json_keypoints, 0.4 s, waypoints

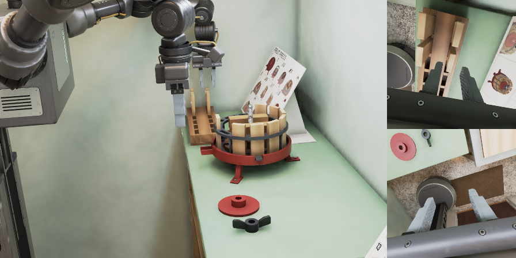R 430 -358 330, 0 0 -100, -8 -100 0, 60. L 582 535 155, 0 0 -100, 100 -4 0, 32. Base. Camera 385 -1407 676, 6 94 -34, 99 -9 -6
{"right": {"points": [429.7, -358.4, 450.4, 433.0, -318.3, 330.4, 426.3, -398.2, 330.3]}, "left": {"points": [582.5, 535.4, 275.2, 608.4, 534.2, 155.2, 556.4, 536.4, 155.2]}, "base": [0.0, 0.0, 0.000]}

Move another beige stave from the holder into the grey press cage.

{"right": {"points": [429.9, -358.3, 450.3, 433.0, -318.3, 330.4, 426.3, -398.1, 330.3]}, "left": {"points": [580.9, 536.4, 228.7, 591.6, 536.1, 108.7, 571.5, 536.9, 108.6]}, "base": [0.1, 0.0, 0.000]}
